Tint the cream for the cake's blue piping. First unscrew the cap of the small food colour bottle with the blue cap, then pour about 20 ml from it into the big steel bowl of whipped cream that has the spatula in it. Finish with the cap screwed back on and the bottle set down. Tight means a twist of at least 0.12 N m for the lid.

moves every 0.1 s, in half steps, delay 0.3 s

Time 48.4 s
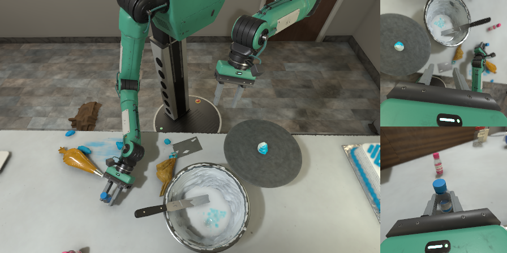C556 R414701293457533416411499545042e417678430 L524624350477591465403475498050e598585439

R505490513
R511482525
R518470542
R525456553
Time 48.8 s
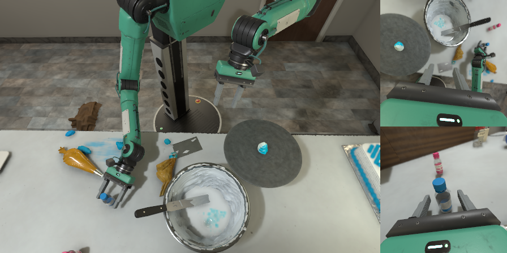C556 R414701293457533416411499545070e417678430 L524624350477591465403475498050e598585439

R525436551
R522422544
R516412536
R513412529
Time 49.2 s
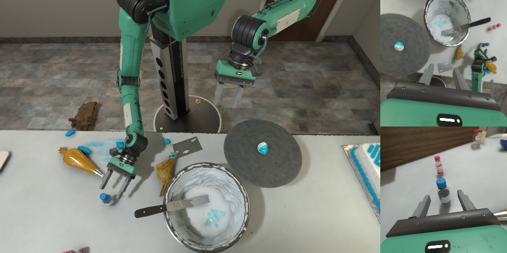C556 R418694302457533416411499545070e417677436 L524624350477591465403475498050e598585439

R508430521e494498497
R505454515
R503476508
hold
